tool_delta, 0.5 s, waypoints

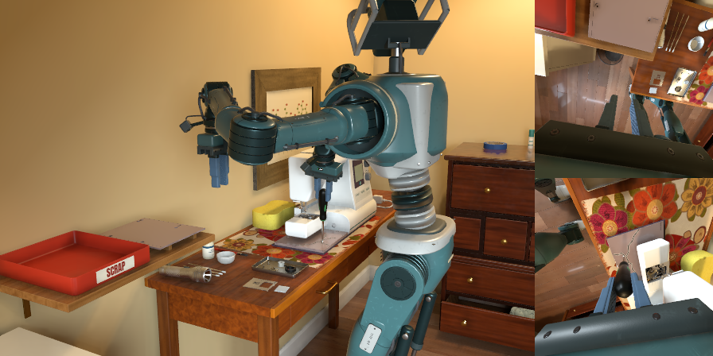R 174 428 1704, 2 96 26, -84 -13 52, 25. L -120 285 1293, 0 100 0, 51 0 86, 23. Base. Camera 1382, 0 21 98, 100 2 0

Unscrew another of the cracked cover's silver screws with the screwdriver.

R499502498500500592475 L500501500500500500500 B500500500
